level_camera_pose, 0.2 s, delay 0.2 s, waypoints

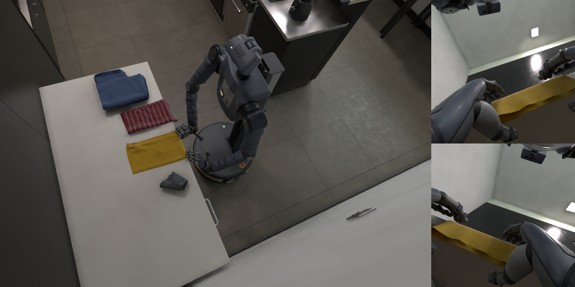R -73 1500 717, -64 -20 -74, 20 -98 9, 76, tips 15 1 124, 21 92 125, 4 92 125, -12 93 122, -27 92 108. L -18 1500 594, -98 -20 3, -20 98 -9, 76, tips 15 -1 124, 21 -92 125, 4 -93 125, -12 -93 122, -28 -94 107. Base. Camera 2252, 10 90 42, 99 -11 0
R482875429436480426520402509076t500500500i500500500m500500500r500500500l500500500 L496875398402480503480598491076t500500500i500500500m500500500r500500500l500500500 B500500500

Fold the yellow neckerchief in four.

R481873429435481426519402508050t502523500i500488501m500493500r500493500l500495501 L495873398402480503480598491058t500482500i499511500m500507500r500508500l500506502
